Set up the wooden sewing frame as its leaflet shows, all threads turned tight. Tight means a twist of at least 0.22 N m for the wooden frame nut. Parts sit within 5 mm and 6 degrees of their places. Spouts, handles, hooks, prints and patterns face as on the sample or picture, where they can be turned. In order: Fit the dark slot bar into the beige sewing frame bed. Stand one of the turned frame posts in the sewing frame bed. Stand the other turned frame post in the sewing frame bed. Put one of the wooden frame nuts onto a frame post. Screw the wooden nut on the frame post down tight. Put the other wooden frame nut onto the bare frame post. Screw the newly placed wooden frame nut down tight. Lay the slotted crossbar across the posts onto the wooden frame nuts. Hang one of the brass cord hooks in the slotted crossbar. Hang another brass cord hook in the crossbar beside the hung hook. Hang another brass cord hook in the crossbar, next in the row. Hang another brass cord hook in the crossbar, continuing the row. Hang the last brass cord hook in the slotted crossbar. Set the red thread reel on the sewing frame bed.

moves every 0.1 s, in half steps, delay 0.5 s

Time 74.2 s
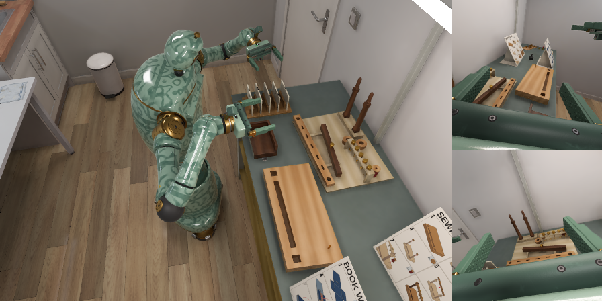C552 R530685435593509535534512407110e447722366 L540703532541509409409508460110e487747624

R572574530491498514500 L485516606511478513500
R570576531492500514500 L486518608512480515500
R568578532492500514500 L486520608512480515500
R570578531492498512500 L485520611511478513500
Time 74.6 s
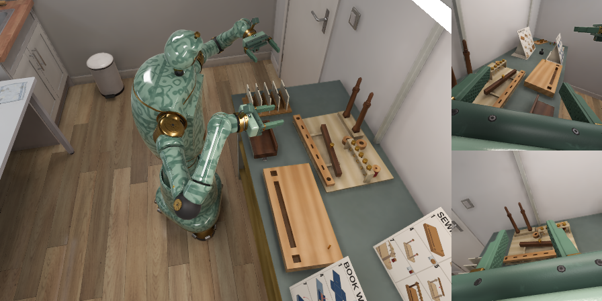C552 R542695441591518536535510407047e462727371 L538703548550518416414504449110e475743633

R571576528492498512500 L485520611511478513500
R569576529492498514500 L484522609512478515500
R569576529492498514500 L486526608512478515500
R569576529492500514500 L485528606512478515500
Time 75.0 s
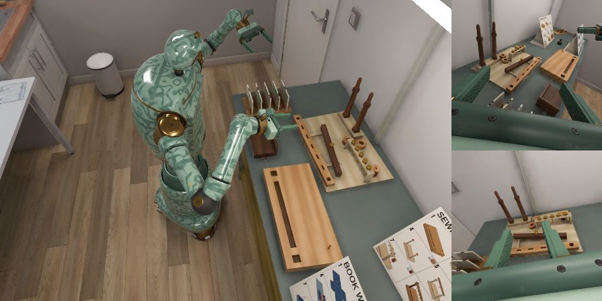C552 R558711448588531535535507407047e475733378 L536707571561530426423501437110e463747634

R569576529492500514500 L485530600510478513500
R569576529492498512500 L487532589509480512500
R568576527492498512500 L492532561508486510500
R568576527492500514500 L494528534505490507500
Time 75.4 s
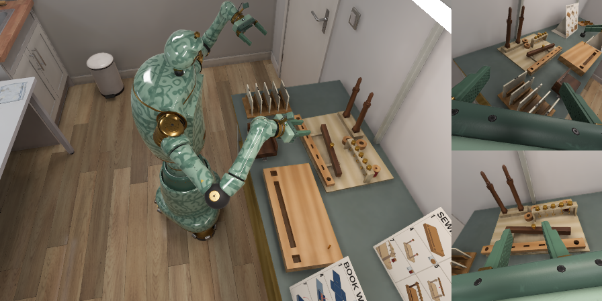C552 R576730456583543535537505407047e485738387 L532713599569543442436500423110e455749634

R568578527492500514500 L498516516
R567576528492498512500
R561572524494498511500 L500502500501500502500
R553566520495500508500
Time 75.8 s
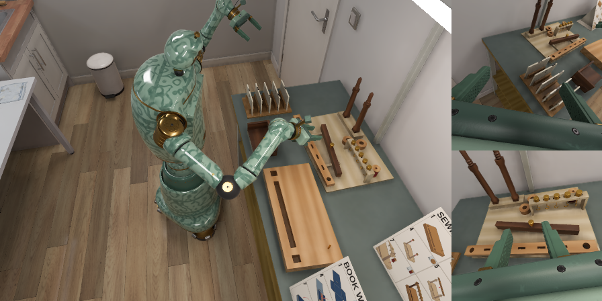C552 R590745462579552533537502407047e495742399 L530719614572551453445500417110e448749635

R535552514496500506500
R520534507 L498498501
R509516501
hold
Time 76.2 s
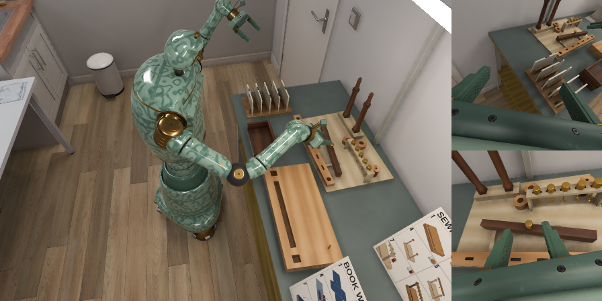C552 R605762468573561531539501408047e503742414 L530721616572553455447500415110e447749634

hold
hold
hold
R500498500
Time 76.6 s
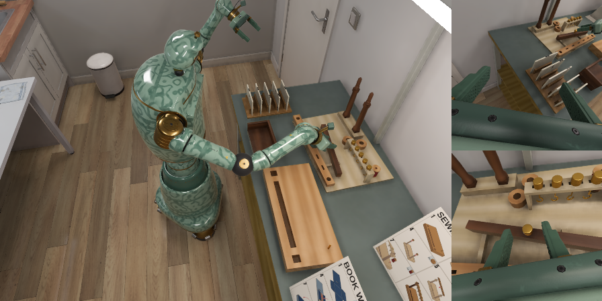C552 R610770471571564530539500408047e506742422 L530721616572553455447500415110e447749634

hold
R500496500
R499498498
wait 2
R505508502
R510516505498500501500
R513520506
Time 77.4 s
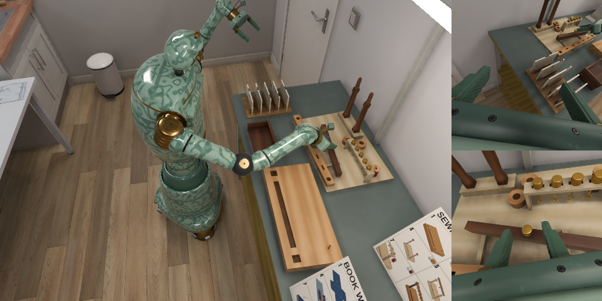C552 R610770471571564530539500408047e506742422 L530721616572553455447500415110e447749634

R513520506
R510520503
R506514504
R503508501
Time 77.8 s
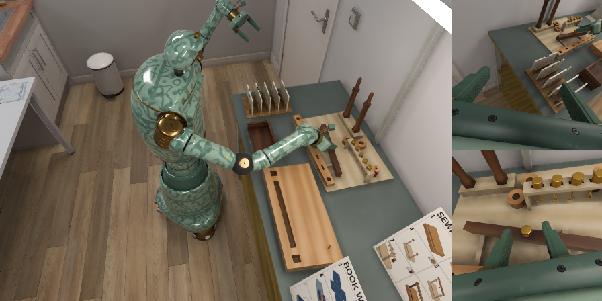C552 R612772471571564530539500408047e507742424 L530721616572553455447500415110e447749634

hold
hold
R498498501500500500462
hold
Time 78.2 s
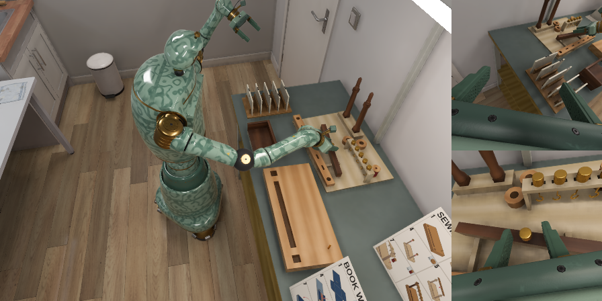C552 R614776472571564529539499408047e508743429 L530721616572553455447500415110e447749634

hold
hold
hold
hold
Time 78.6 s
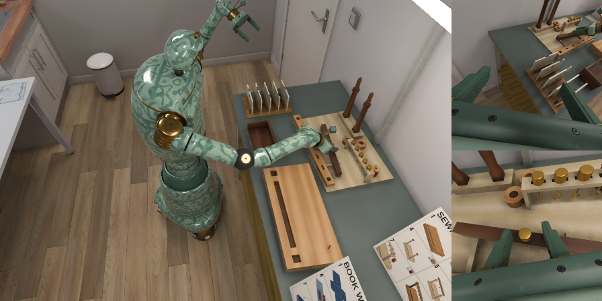C552 R614776472571564529539499408019e508743429 L530721616572553455447500415110e447749634

R500482500
R499468496
R491460482
R481460462
R471466436502498499500
R462478418
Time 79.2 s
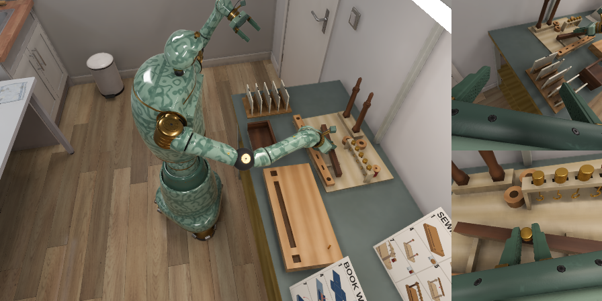C552 R614776472571564529539499408018e508742429 L530721616572553455447500415110e447749634

R456486410501496502500
R455490410
R451492412500498500500
R447494413500498500500
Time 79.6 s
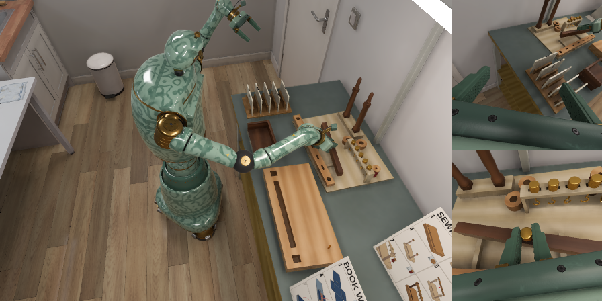C552 R611768466571564529539499408018e505741418 L530721616572553455447500415110e447749634

R442494415
R439494419500498500500
R434494423500496500500
R432494423
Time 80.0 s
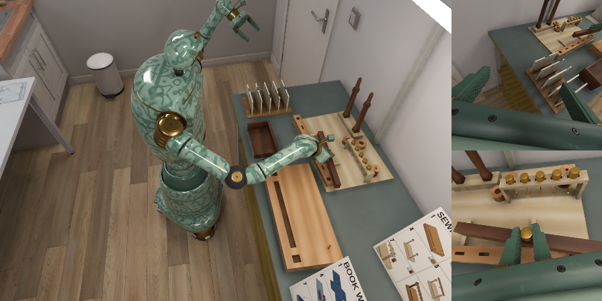C552 R602765447570564531541500409018e496742400 L530721616572553455447500415110e447749634

R428496425502498499500
R427494428
R426494430500496500500
R424496431
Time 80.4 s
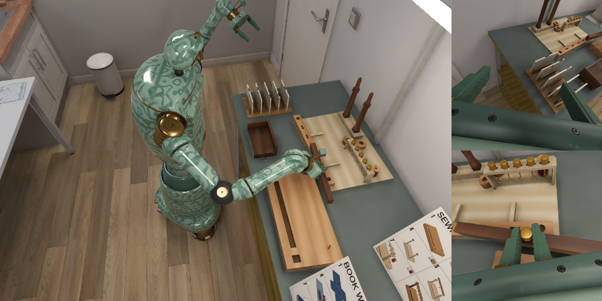C552 R587764427569564532542499409018e481741385 L530721616572553455447500415110e447749634

R424500431
R425502433500498500500
R431506439
R443512447500498500500
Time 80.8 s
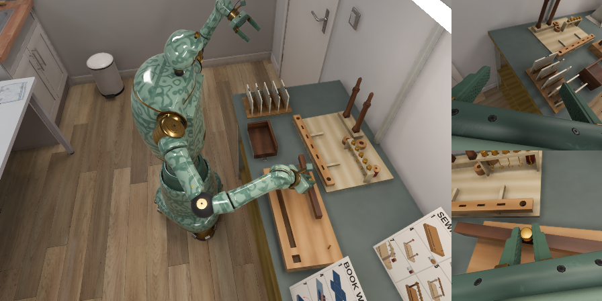C552 R573763413569564533543500410018e464738374 L530721616572553455447500415110e447749634

R462518463
R481520479
R493514492
hold
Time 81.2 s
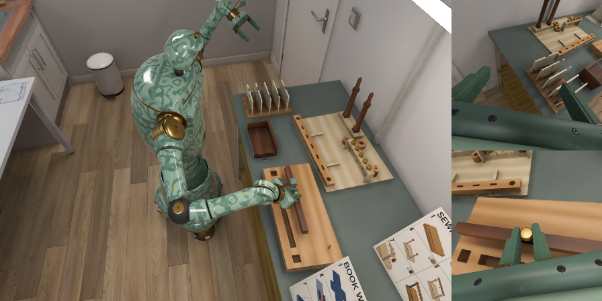C552 R555764396569564534545500411018e445730367 L530721616572553455447500415110e447749634

hold
hold
R498502501502498499500
R499504503504498499500
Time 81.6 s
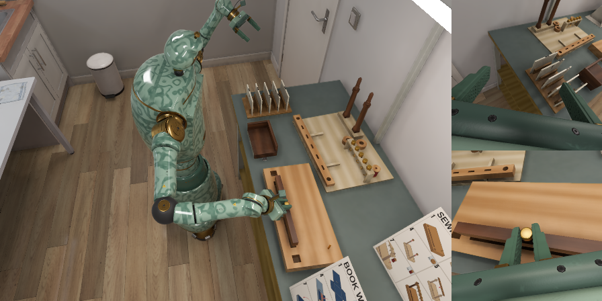C552 R550768391568564535546500411018e440726366 L530721616572553455447500415110e447749634

R499504503504500499500
R498504501
R498508501502500499500
R498510501
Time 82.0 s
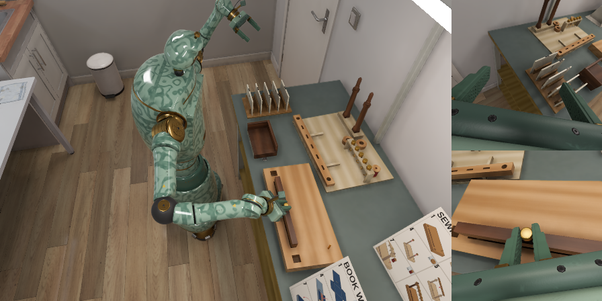C552 R549769391568564536546501411018e440726366 L530721616572553455447500415110e447749634

R499510498
R499508498
R501506497
R501506497497500499500
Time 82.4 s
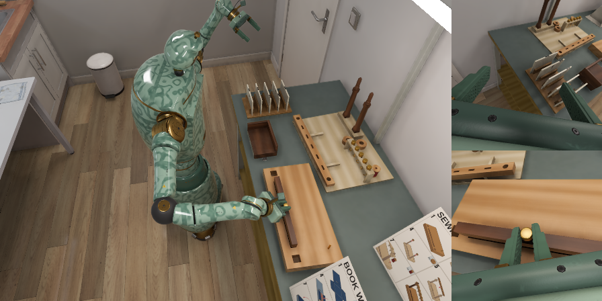C552 R549770392569563537546502411018e440726366 L530721616572553455447500415110e447749634

R499508498
R499510498496500500500
hold
hold
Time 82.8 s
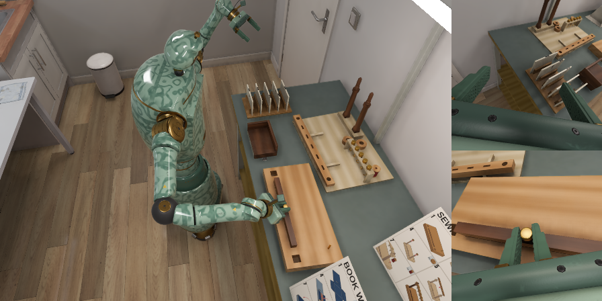C552 R549772391568563537546502411018e440727366 L530721616572553455447500415110e447749634

hold
R499510498
R499522498
R500524500
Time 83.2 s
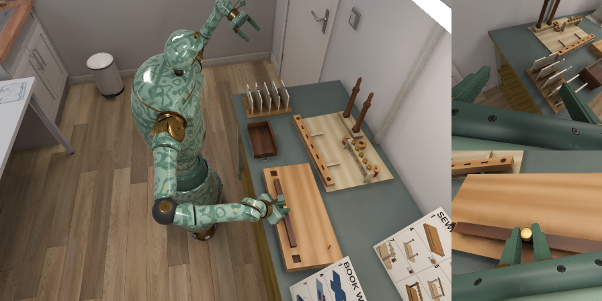C552 R549774392569563536546500411018e440728366 L530721616572553455447500415110e447749634

R500520500500500500529
R499510498
hold
hold
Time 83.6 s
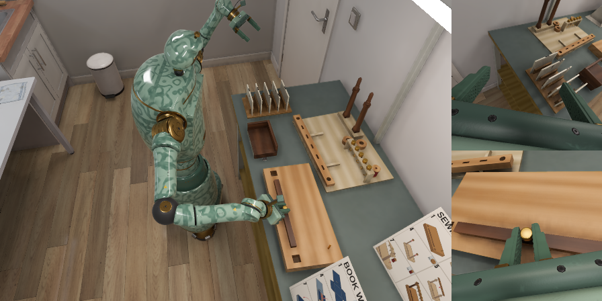C552 R549777392569563536546500411018e440729366 L530721616572553455447500415110e447749634

hold
hold
hold
R492484497
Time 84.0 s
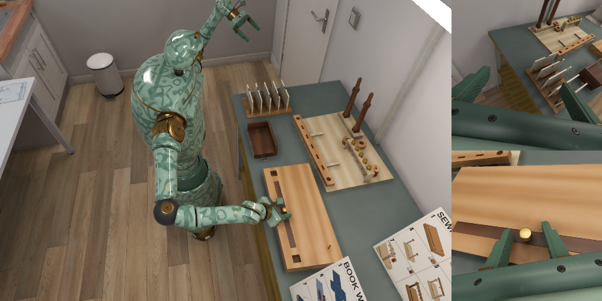C552 R549779391569563536546500411047e441730367 L530721616572553455447500415110e447749634

R484466493
R475454490
R469444486499500498500
R459434484501502497500
R448428482503504497500
R441422480503506497500
R438422479503506497500
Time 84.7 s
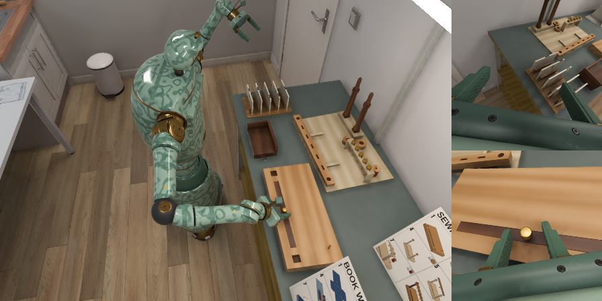C552 R547774390569563536546500411047e437724366 L530721616572553455447500415110e447749634

R438422479502504495500
R438422479502504495500
R436422480503506497500
R436424480503506497500
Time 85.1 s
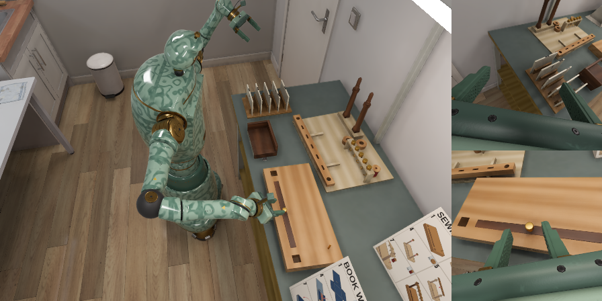C552 R535758386571561534543500410047e426704367 L530721616572553455447500415110e447749634

R434424480502504495500
R434426480504504494500
R439436481505504496500
R445446480503504497500
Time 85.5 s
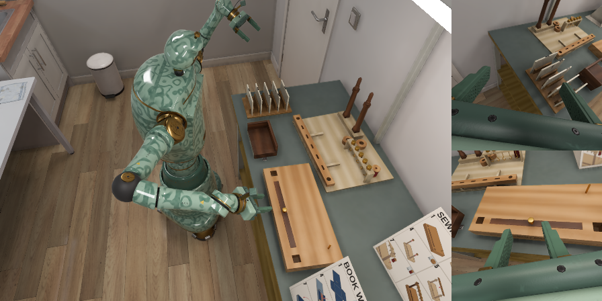C552 R523743382574559532539500408047e410691374 L530721616572553455447500415110e447749634

R460468485501504497500
R473488491501504497500
R487498494
hold
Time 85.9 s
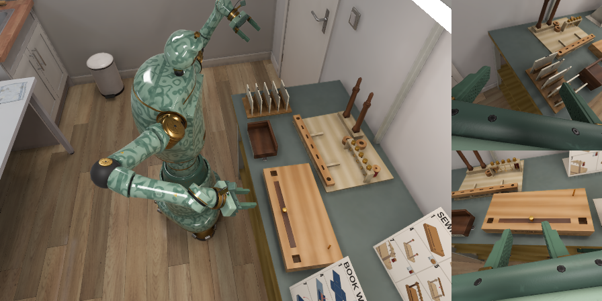C552 R508725377578555529535501406047e396687382 L530721616572553455447500415110e447749634

hold
hold
R498498501
R498490501e497500497 L498490501e494490502
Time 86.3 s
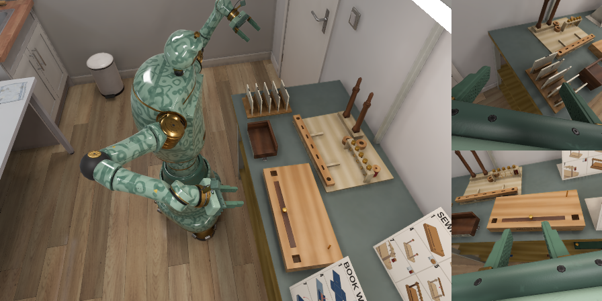C552 R501721375580553527532501405047e390688386 L530721616572553455447500415110e447749634

R496474501e493488494 L498474501e489470504
R496458500499500498500e493470492 L496458500501500497500e485452506
R497450499e495460493 L496448500e486444508
R500450500e499460492 L498450501500500500500e490444508
R502454499e499462492 L501456502e493448505
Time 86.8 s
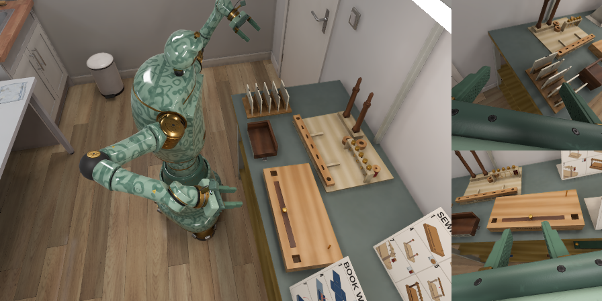C552 R501720375580553528532501405047e390688386 L530720616572553455447500415110e447748635

R500460500e499462492 L500460500e491452504
R500460500e500460494 L499460498e491454504
R500460500e500462494 L502460499e493454505
R502466499e500464494 L502466499e493458503
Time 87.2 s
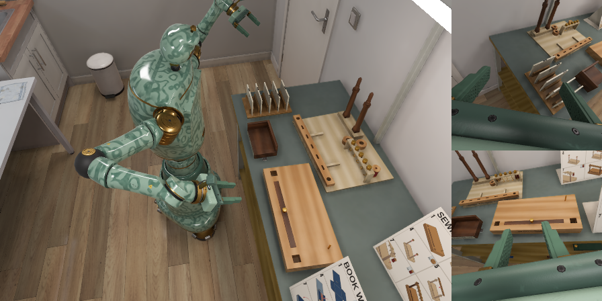C552 R500709375580553528532500405047e388680385 L529709616572553455447501415110e444736636

R502478499501500502500e501468491 L502478499e491466499
R502492499e502484493
hold
L501500502
